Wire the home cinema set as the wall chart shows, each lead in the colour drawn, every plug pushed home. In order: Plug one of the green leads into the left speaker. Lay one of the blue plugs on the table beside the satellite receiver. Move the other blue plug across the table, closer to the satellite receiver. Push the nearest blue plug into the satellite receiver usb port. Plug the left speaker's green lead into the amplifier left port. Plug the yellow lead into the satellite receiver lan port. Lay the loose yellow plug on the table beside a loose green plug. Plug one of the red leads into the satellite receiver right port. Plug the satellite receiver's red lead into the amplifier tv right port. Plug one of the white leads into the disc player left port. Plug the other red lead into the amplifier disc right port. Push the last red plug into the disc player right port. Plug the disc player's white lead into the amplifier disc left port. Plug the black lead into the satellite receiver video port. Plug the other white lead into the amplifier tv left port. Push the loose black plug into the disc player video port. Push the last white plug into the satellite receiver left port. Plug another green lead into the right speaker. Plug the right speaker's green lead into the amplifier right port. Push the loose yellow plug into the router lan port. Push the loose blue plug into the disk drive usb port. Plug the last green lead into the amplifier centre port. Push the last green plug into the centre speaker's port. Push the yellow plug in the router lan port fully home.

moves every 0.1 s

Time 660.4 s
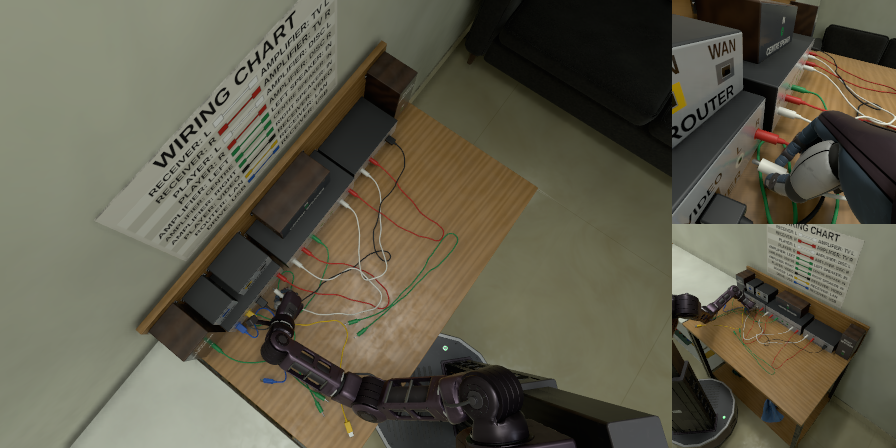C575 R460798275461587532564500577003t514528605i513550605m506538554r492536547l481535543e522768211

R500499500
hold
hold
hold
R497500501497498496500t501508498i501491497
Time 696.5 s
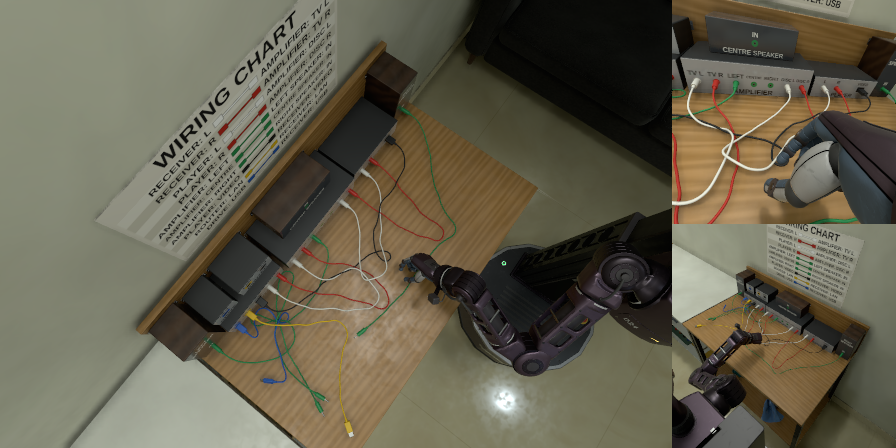C575 R545787287455587480459500591009t512524605i513555605m505537562r492534556l482533550e622779236

R471503454500488501500e502520519
R472503454500488501500e497515519
R472503455499489500500e493504511
R473504457499490500500
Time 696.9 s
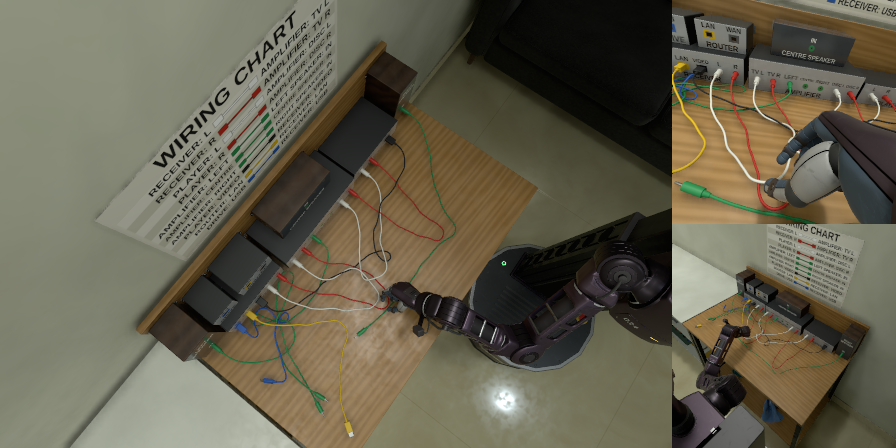C575 R533789266459587472444500583009t512524605i513555605m505537562r492534556l482533550e622784243

R475505462499492501500
R480509473500494501500e495492495
R487511484500496501500e497495497
R494507493e499499500
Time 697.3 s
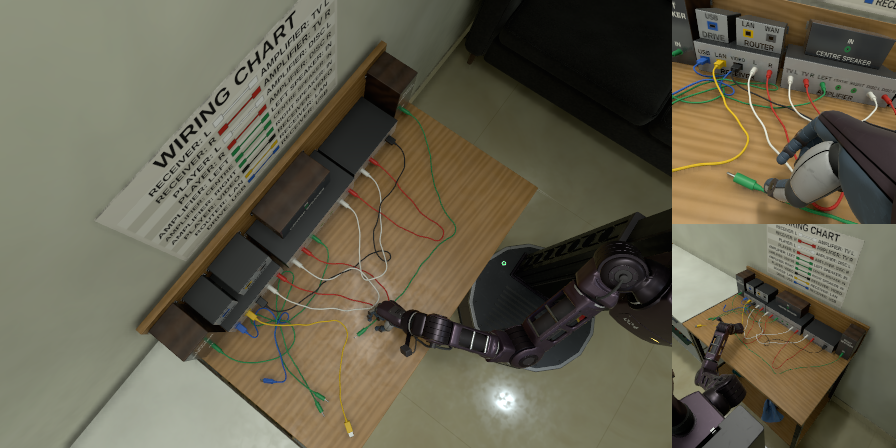C575 R525793255461587469438500578009t512524605i513555605m505537562r492534556l482533550e620781241

R498502499e499500501
hold
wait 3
R501499501
R501498502
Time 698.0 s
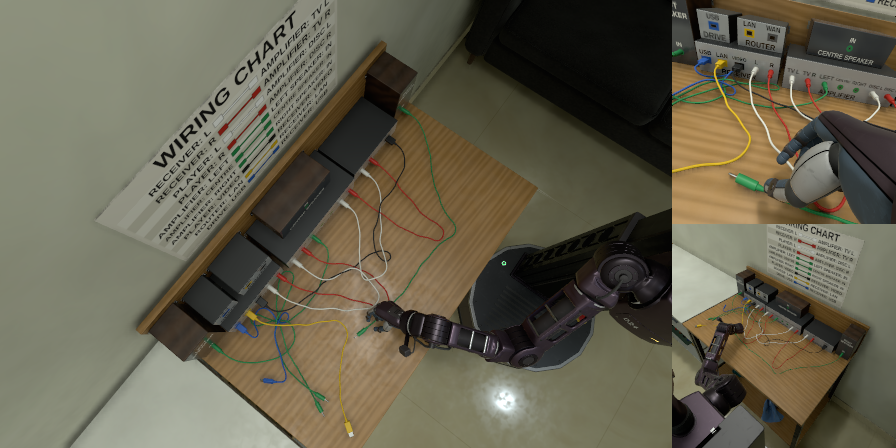C575 R525793255461587469438500578009t512524605i513555605m505537562r492534556l482533550e620781241

hold
hold
hold
R494510495
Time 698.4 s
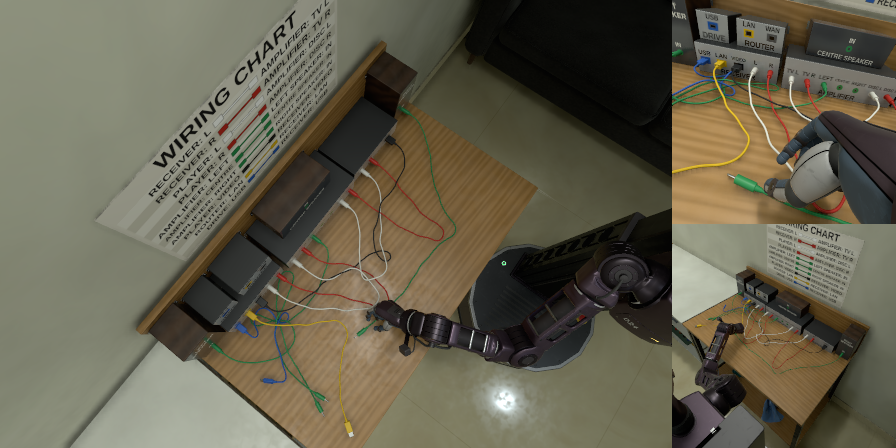C575 R524794256461587469438500578009t512524605i513555605m505537562r492534556l482533550e619781241

R487520491500502500500
R486523490
R490521492
R495517496500501501500
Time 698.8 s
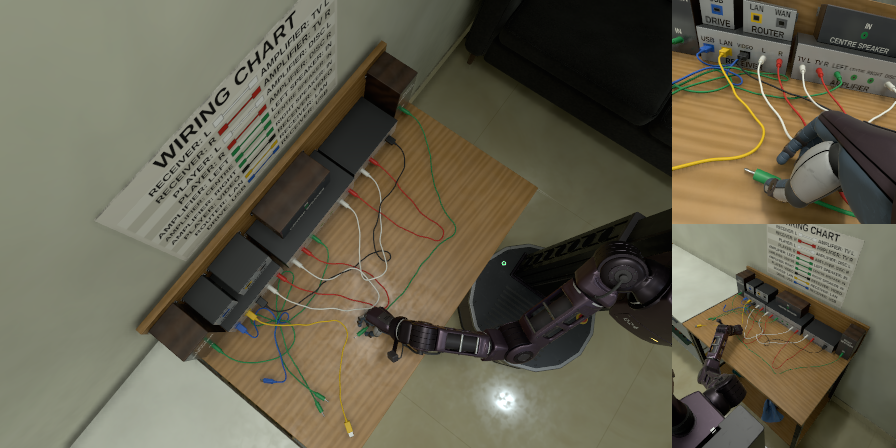C575 R519804252461587470439500580009t512524605i513555605m505537562r492534556l482533550e617782243

R499514499
R501507500
R501502500
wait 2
Rt499505500i500496500
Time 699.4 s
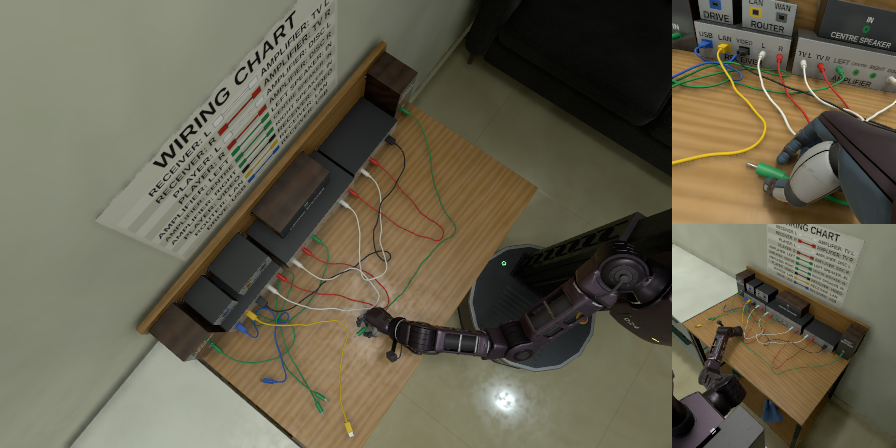C575 R519806252460586470440500580009t514524604i513555605m505537562r492534556l482533550e618783244

hold
Ri500496500
Rt499506499i500496500
Rt499506499i501496500
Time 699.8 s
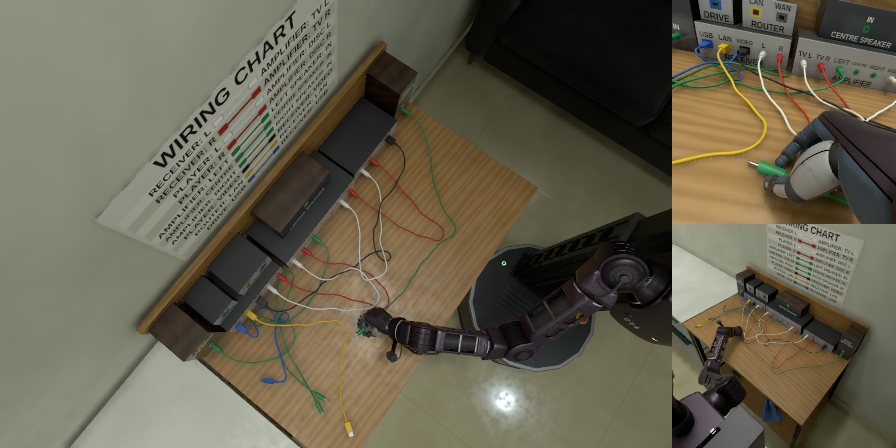C575 R519806252460586470440500580004t514527605i513550605m505537562r492534556l482533550e618783244

Ri501495500
Ri501496499l500500499
Rt499511496i501491496m500500498r500500498l500500498
Rt500517493i502485493m500500497
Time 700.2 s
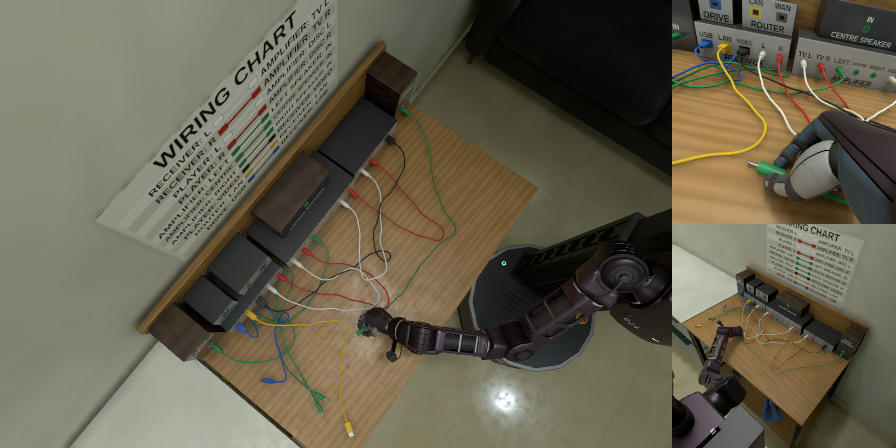C575 R519806252460586470440500580002t514528605i514548605m505537562r492534555l482533550e618783244

Rt500518493r500500497l501500498
R501499500m500500497l501500498
R501495500r500500498
R501491500t500514495i502488495m500500497r500500498l500500498
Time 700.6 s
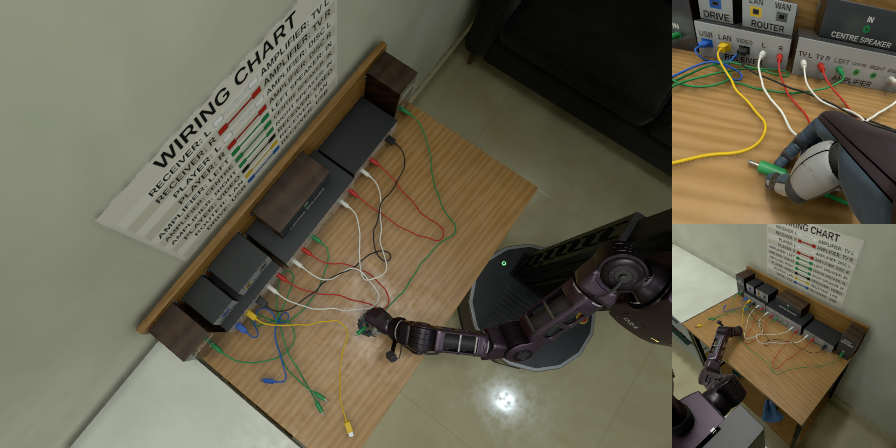C575 R519806252460587470440500580001t514529604i513548605m505537558r492534552l483533547e617782244

R501488499t500509498i501493498r500500498l500500498
R501486499t500508498i501494498m500500497r500500498
R501485500r500500498l500501498
R501488501t501508498m500500498
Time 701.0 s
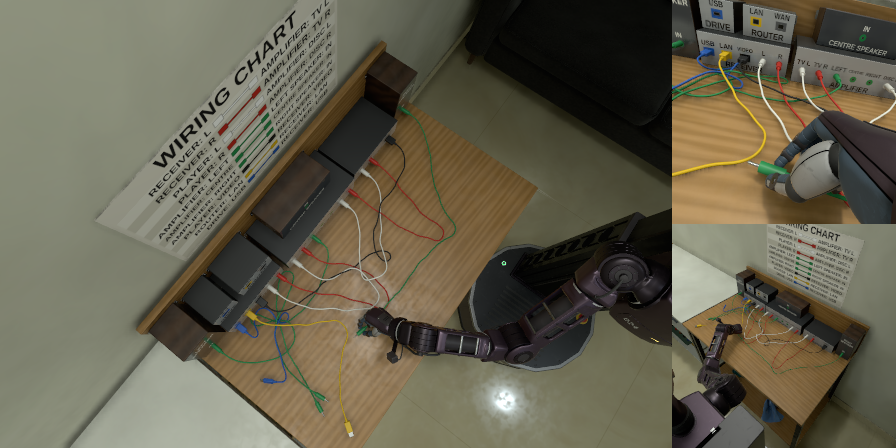C575 R519800252460587470440500580002t513529605i513549605m505537555r492534550l482533545e617781243

Rr500501499
R501498500
hold
hold
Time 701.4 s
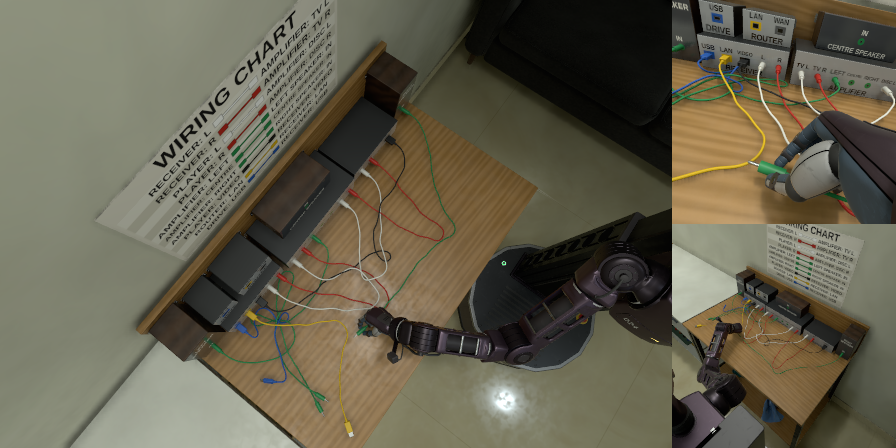C575 R518799252460587470440500580002t513529605i513549605m505537554r492535549l482534544e616780243

R501490500r499501499l500501500
R501480500
R501471500
R501465500
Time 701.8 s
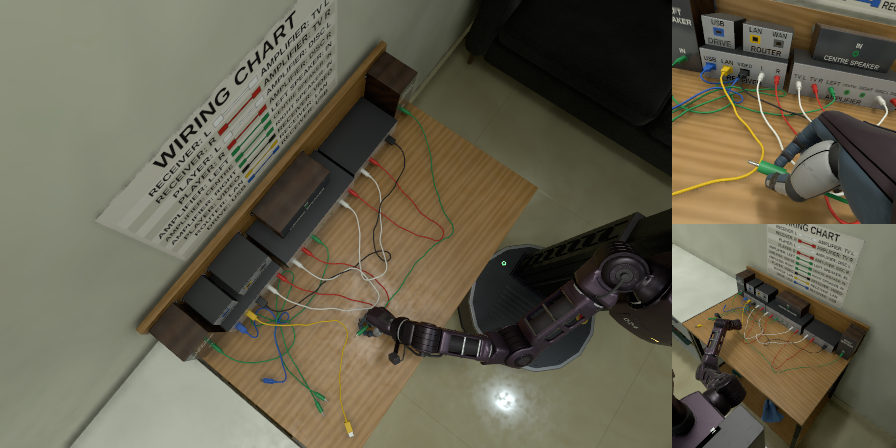C575 R518790252460587470440500580002t513529605i513549605m505537554r491535548l482535544e615777241

R501462500
R501466500e492479489
R501479500e496484490
hold
